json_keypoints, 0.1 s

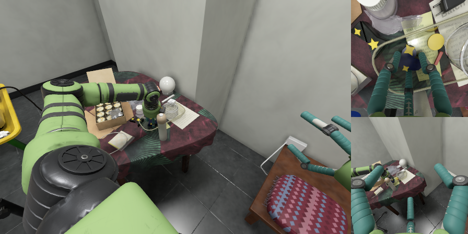R 457 6 358, 53 84 -9, 84 -51 22, 102. L 419 529 28, 10 23 -97, 99 -2 10, 42. Camera 108 57 594, 51 50 -70, 70 -72 0
{"right": {"points": [392.9, -94.7, 368.9, 405.8, 37.1, 344.7, 507.7, -24.5, 371.1]}, "left": {"points": [407.1, 501.3, 144.1, 450.2, 528.7, 31.1, 388.4, 529.8, 24.9]}}

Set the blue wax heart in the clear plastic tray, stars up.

{"right": {"points": [393.1, -94.4, 368.7, 406.1, 37.4, 344.5, 508.0, -24.3, 370.9]}, "left": {"points": [406.9, 501.2, 142.0, 446.3, 528.8, 28.7, 392.3, 529.7, 23.2]}}
